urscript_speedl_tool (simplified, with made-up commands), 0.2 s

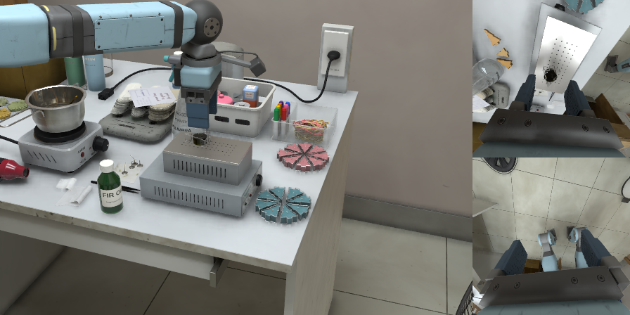R 209 397 100, 0 100 0, 7 0 -100, 94. L -60 466 967, 0 100 0, -20 0 -98, 52. Camera 628, 0 50 87, 100 0 0

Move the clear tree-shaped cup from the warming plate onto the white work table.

right: speedl(in_tool([0.000, 0.000, 0.000, 0.00, 0.00, 0.00]), a=5)
right: rq_move(0)
left: speedl(in_tool([-0.005, 0.000, 0.040, 0.00, 0.00, 0.00]), a=5)
left: rq_move(114)
